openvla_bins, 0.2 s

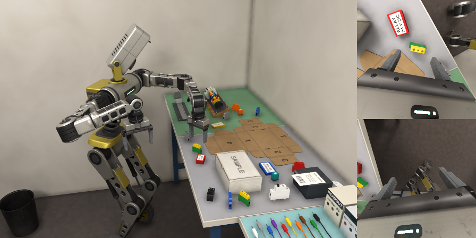R -184 116 1427, 4 90 44, -90 22 -38, 110. L 104 99 1631, 3 90 44, -73 -28 63, 78. Base. Camera 896, -4 -90 -44

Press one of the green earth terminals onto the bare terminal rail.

128 128 128 128 128 128 255 127 148 140 129 127 126 181 128 128 128
